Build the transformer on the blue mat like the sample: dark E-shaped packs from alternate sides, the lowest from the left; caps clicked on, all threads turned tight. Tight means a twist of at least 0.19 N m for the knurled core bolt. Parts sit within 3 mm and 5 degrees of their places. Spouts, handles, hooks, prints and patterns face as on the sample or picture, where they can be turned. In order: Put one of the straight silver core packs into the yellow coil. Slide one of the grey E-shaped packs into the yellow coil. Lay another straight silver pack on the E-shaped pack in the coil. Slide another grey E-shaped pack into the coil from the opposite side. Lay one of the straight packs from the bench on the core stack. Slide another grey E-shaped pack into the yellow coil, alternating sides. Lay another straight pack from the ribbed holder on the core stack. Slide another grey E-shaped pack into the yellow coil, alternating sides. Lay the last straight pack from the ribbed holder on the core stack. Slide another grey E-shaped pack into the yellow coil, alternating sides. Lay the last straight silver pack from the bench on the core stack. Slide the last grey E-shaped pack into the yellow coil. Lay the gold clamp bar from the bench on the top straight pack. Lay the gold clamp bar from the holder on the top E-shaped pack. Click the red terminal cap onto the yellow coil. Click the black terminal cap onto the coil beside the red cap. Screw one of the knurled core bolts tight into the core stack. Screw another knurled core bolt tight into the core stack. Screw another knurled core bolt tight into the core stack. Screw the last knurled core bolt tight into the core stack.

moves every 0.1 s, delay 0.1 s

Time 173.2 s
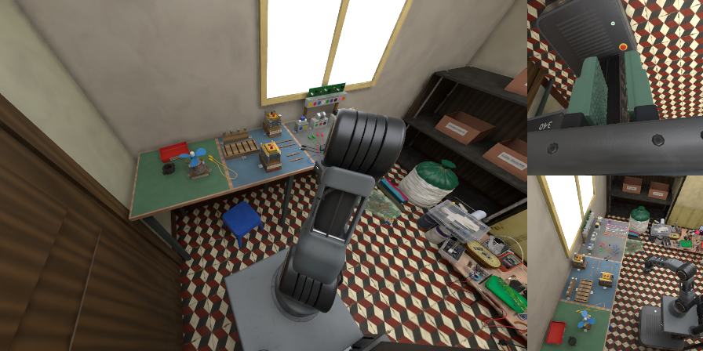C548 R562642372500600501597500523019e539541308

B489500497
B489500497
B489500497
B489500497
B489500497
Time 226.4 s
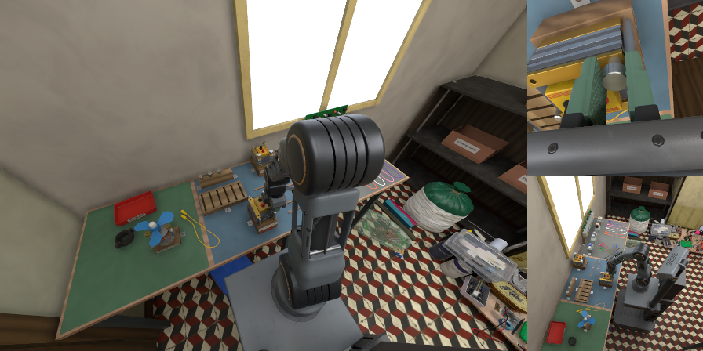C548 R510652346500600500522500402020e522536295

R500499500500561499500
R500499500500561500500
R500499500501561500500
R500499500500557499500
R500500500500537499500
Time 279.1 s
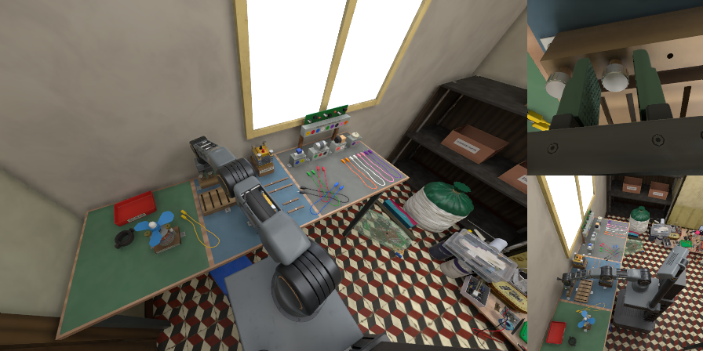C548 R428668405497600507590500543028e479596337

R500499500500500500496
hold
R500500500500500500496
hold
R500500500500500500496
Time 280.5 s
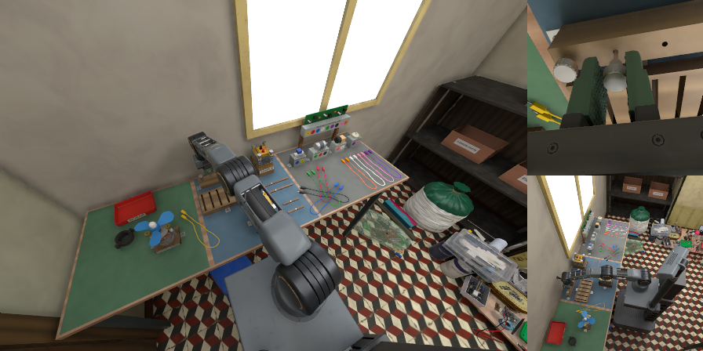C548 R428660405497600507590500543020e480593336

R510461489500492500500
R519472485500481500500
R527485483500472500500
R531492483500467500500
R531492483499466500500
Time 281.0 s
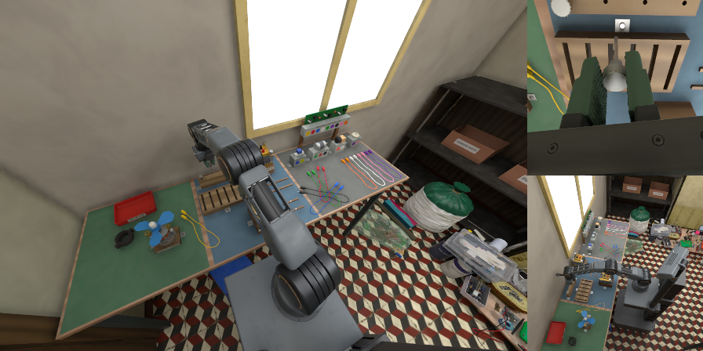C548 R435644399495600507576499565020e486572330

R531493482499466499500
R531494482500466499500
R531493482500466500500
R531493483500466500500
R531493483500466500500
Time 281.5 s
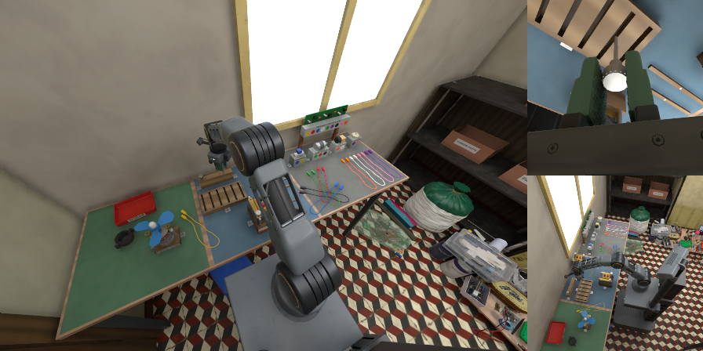C548 R452640390492600503524499597020e497557323

R531493482500466500500
R531493482500466500500
R531494482500466499500
R531494483500466499500
R531493483500466500500
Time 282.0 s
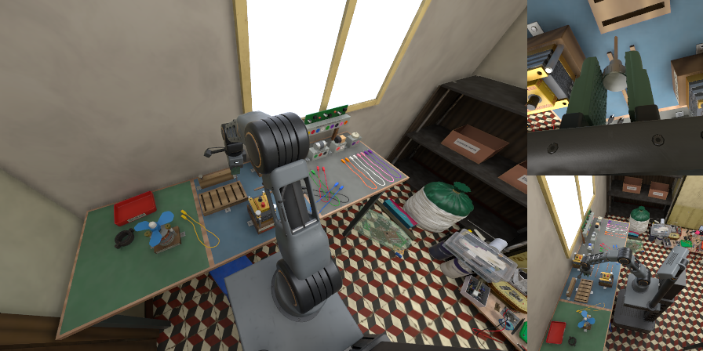C548 R469637381492600499463498593020e506547315

R531493483500466500500
R531493482500465500500
R531493482500465500500
R531493483500466499500
R531496483500466499500
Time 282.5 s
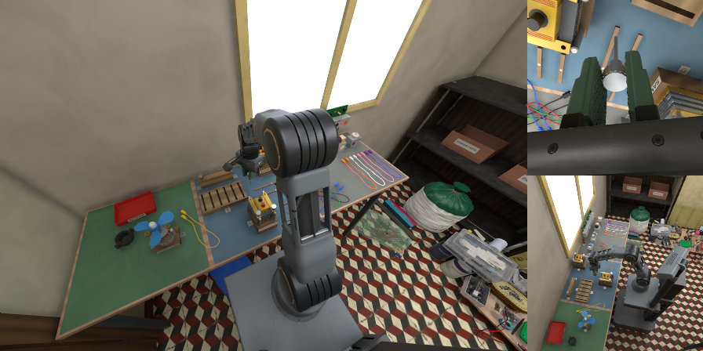C548 R487633371495600495412498547020e516540305

R530500483499467500500
R525504486499474500500
R517507491500481500500
R508505496500490499500
R503502499500496499500
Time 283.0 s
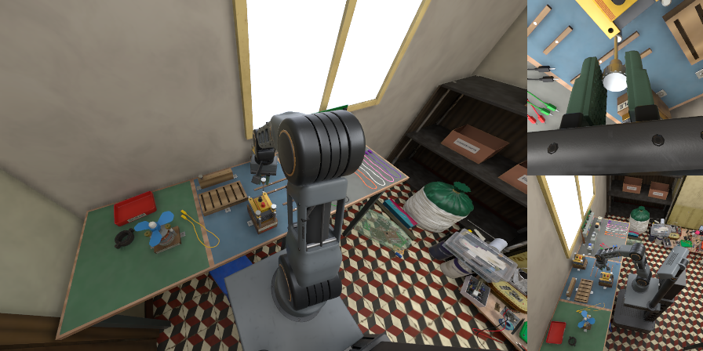C548 R500634365498600493400498504020e519538300

hold
hold
R500504500
R500508500500501500500
R500510500
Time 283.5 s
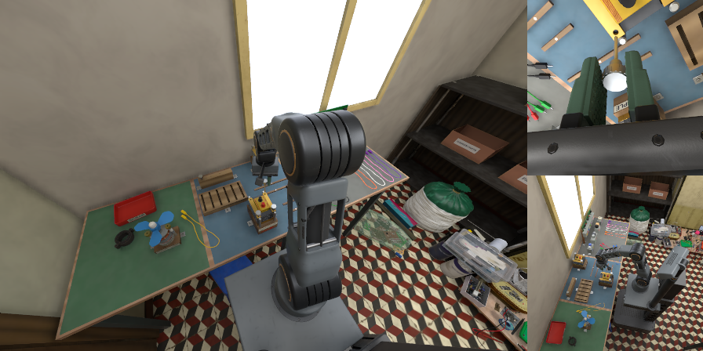C548 R500635364499600493400499500020e519538301

R500510500
R500512500
R500515500
R500517500
R500518500
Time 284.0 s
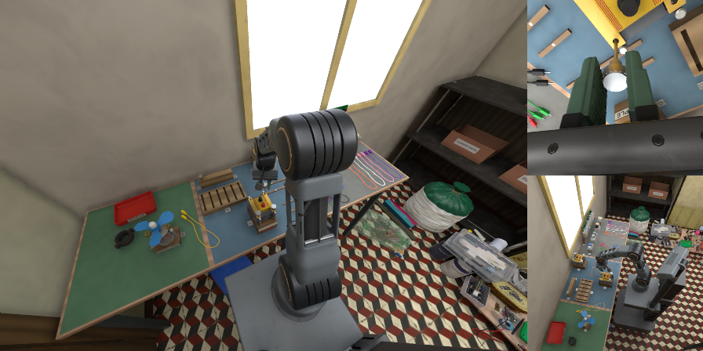C548 R500642364499600493400499501020e518539304

R500516500501500501500
R500514500
R500511500
R500510499
hold
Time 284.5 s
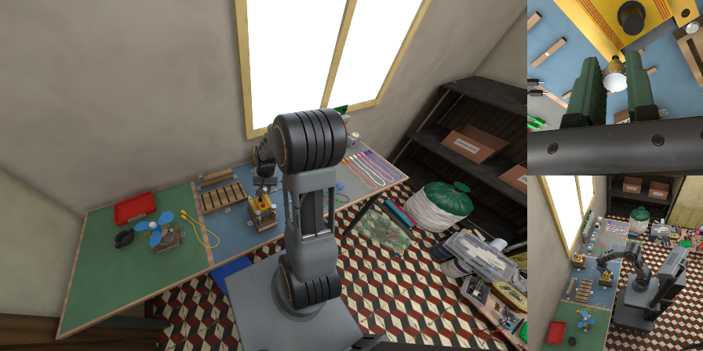C548 R500650364498600493400499501020e517541309

hold
R500501500499525500500
R499501500499550500500
R499501500500560500500
R499501501500561500500
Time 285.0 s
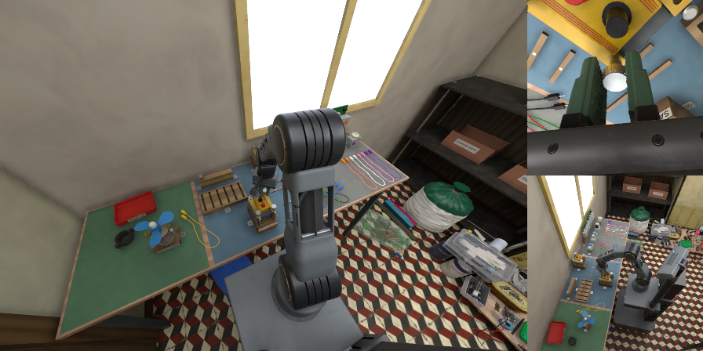C548 R500651364496600494406498535020e518541309

R499501501500562500500
R500501501500561500500
R500501501500561500500
R500501501500562500500
R501501501500562500500
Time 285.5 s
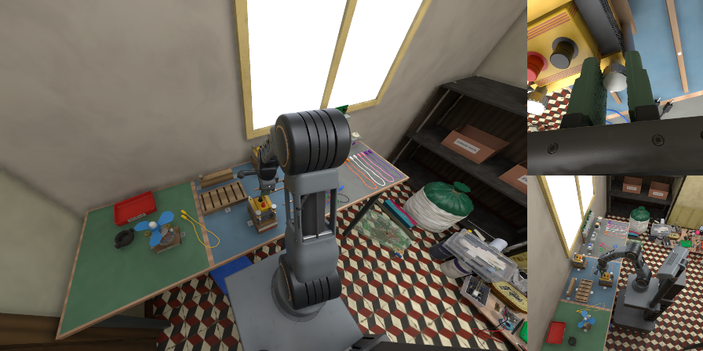C548 R500651365493600501490498599020e518540307

R501501500500561500500
R501501500500561500500
R501501500500561501500
R501501500500562500500
R501501499499562500500
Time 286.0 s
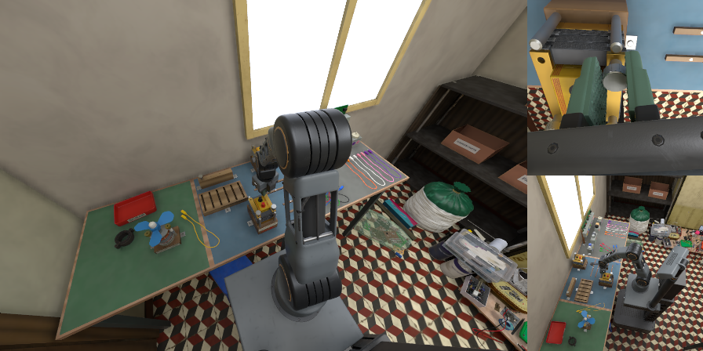C548 R500651366497600508585499553020e518540306

R501501499500561500500
R501501499500561500500
R501501498500561501500
R501501498500561501500
R501501498499562500500
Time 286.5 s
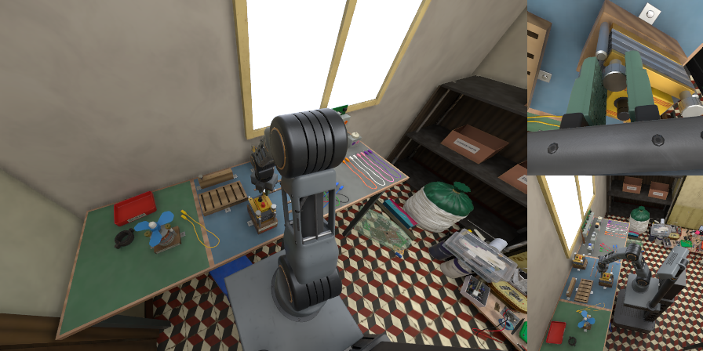C548 R501651366505600507585500447020e516540306

R500501498499562500500
R500501498500561500500
R500501498500561500500
R499501498500562500500
R499501498500562500500
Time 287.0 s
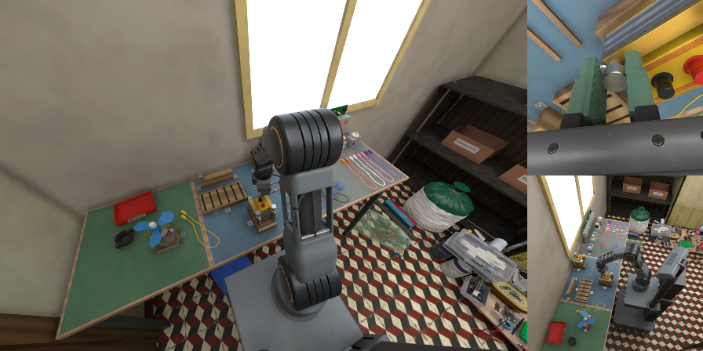C548 R501651365507600499490500401020e516541309

R499501499500561500500
R499501499500557500500
R499501499500537500500
hold
hold
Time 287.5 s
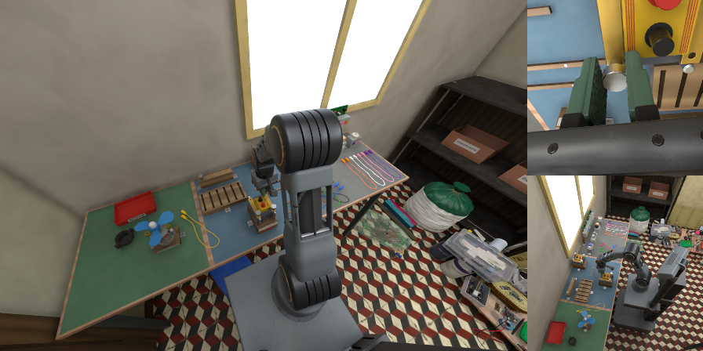C548 R501651364503600494412499453020e516542310

hold
R500501500500500500510
R500501500500500500506
hold
hold
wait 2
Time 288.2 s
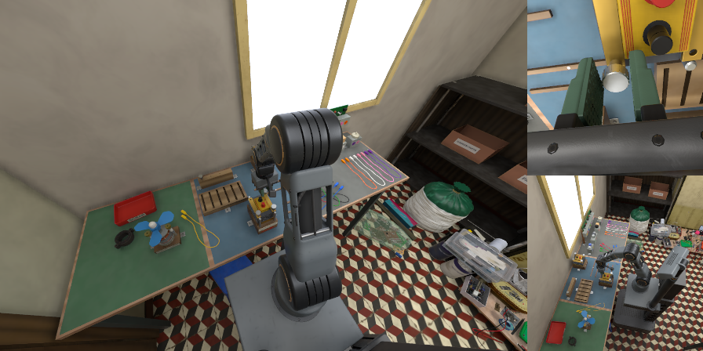C548 R501651364502600494411499455026e516542310

R500500500500487500500
R500500500500463500500
R500500501500446501500
R501500501500440501500
R501500501501439501500
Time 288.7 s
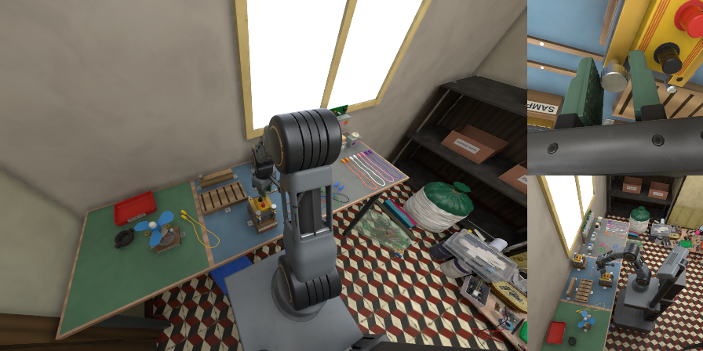C548 R501652365505600496449499414026e516542310

R500500501501440501500
R499499501500440501500
R500500501499439501500
R500500501499439501500
R500500501500439500500
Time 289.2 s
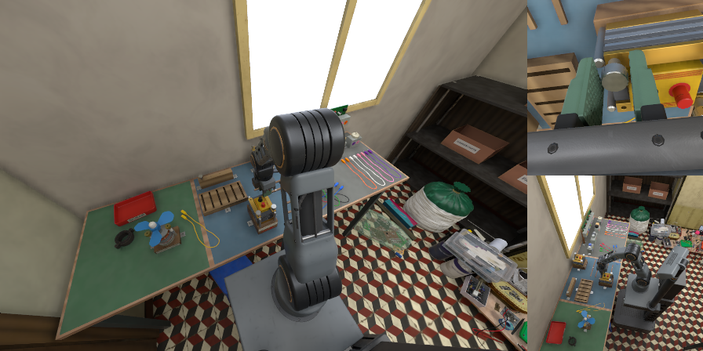C548 R501652365504600502555500417026e516541308

R499500500500439500500
R499500500499439501500
R499500500499440501500
R500500500499440500500
R500500499499439499500
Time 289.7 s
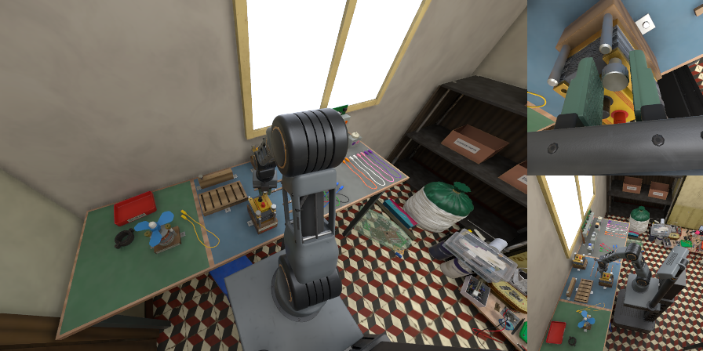C548 R500652365500600504599500513026e517540307

R500500500499439500500
R499500500499439500500
R500500499500439499500
R500500499500439499500
R500500500500439500500
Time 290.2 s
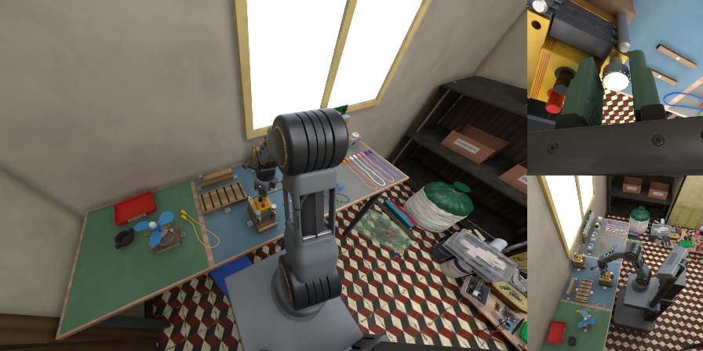C548 R500652365498600502532499595026e517541307

R500501500500439500500
R500501500500439499500
R500500500501439499500
R500500500501440499500
R501500500501440499500
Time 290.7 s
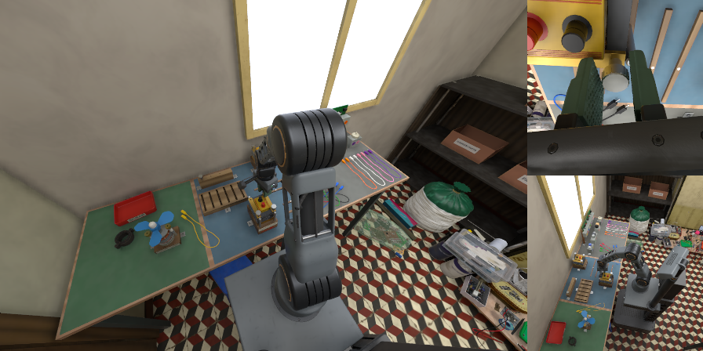C548 R500652365499600501429499570026e517541308

R500500500500439500500
R500500500500452500500
R500500500500476500500
hold
hold
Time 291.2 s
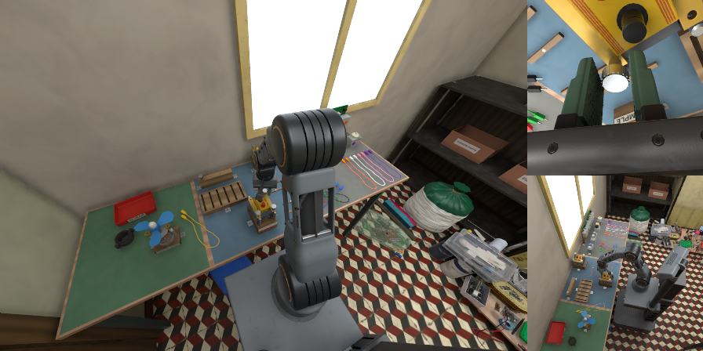C548 R500652365499600500400499500026e517541308

R500500500500502500492
R500500500500506500500
R500500500500526500500
R500500500500547500500
R500500500500558500500
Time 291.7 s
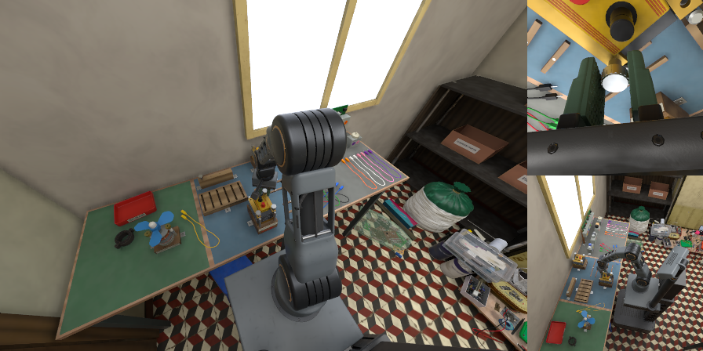C548 R500652365499600501404499527021e517541308

R501500500500560500500
R501500500500560500500
R501500500500560500500
R501500500500561499500
R501500500500561500500
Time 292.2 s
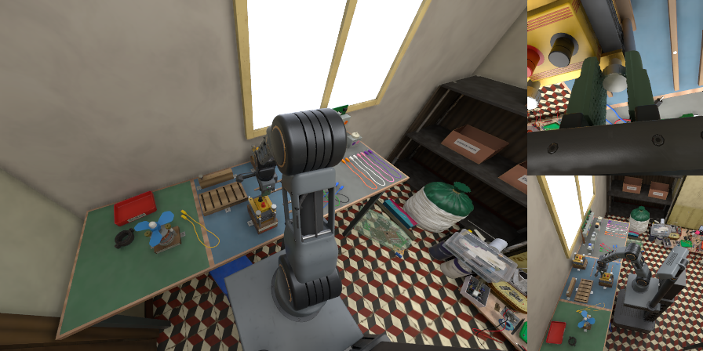C548 R500652365500600501491499600020e517541308

R501500499500560500500
R501500499500560500500
R501499499499560500500
R501499499499561500500
R501499499500561500500
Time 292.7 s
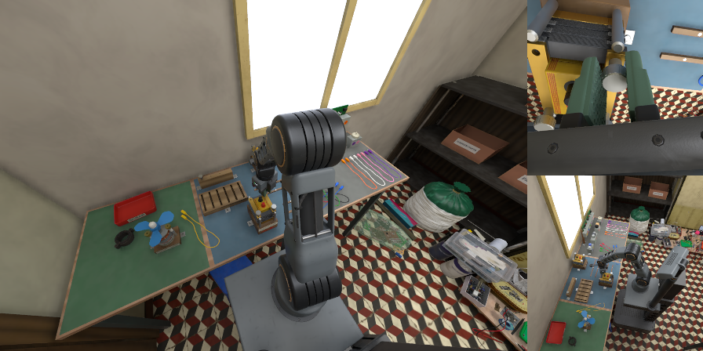C548 R500652365500600501585500553020e517541308

R501499499500560500500
R501499498500560500500
R500499498499561500500
R500499498499560500500
R500499498500560500500
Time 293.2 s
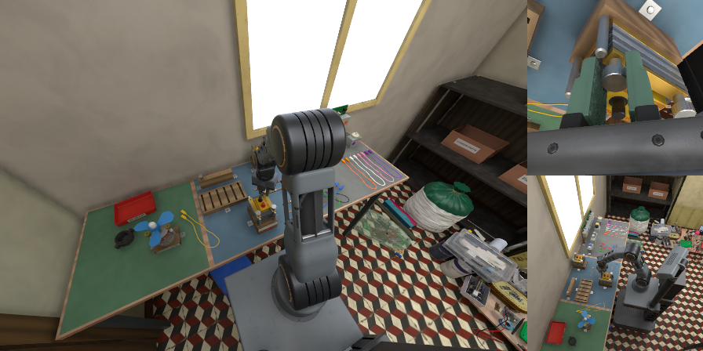C548 R500652365500600500590500457020e517541308

R500499499500560500500
R500499499499561500500
R500499499499561500500
R500499499500560500500
R499499499500560500500
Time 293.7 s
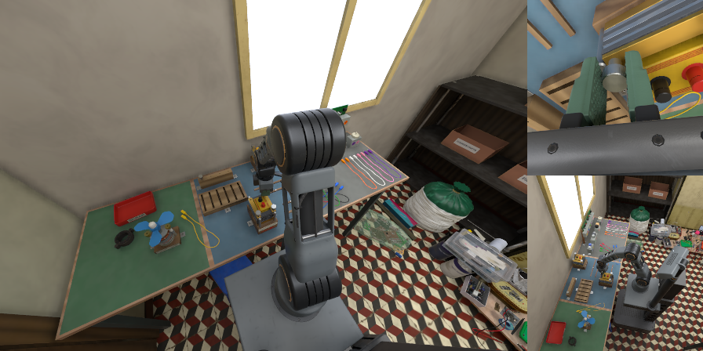C548 R501652365500600500502500400020e517541308

R499499499500560500500
R499499499500560500500
R500499500500556500500
R500499500500536500500
R500499500500514500500
